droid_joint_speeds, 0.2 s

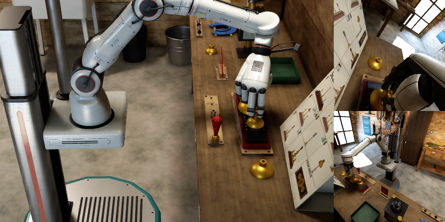R joints -1 34 75 -67 107 86, 662 -123 124, 1 0 -100, -39 -92 0, 14, tips 19 49 176, 35 83 178, 9 85 177, -14 61 80, -31 59 72. Torso joints 440. Base. Camera 325 -1452 1040, 1 82 -57, 100 -2 -1

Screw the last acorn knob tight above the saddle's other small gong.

[0.06, 0.32, -0.51, -0.16, 0.76, 0.05, 1.00, 0.000, 0.000, 0.000, 0.000, 0.000, 0.000, 0.000, 0.000, 0.000, 0.000, 0.000, 0.000, 0.000, 0.000, 0.000, 0.000, 0.000, 0.000, 0.00]
